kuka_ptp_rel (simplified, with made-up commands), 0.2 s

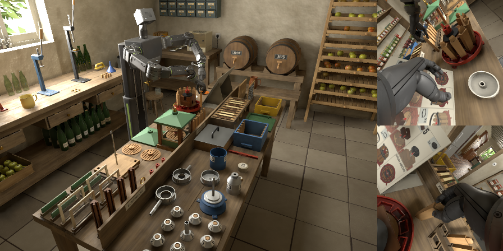R joints 77 27 -95 96 47 -56 55, 553 -7 182, 0 -1 -100, 89 46 0, 11, tips 13 27 104, 21 50 105, 5 51 105, -9 36 47, -18 35 43. L joints 99 73 -124 116 100 -32 -31, 431 244 179, 0 0 -100, -48 88 0, 47, tips 12 -9 105, 20 -68 105, 5 -69 106, -8 -34 56, -18 -33 50. Torso joints 840. Base. Camera 1334 -1715 907, -41 78 -47, 89 46 -2

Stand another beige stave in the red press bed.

R: PTP_REL {A1 0.25, A2 -2.81, A3 -1.00, A4 1.69, A5 1.01, A6 1.55, A7 -2.74}
R: GRIP(0.0)
L: GRIP(47.3)
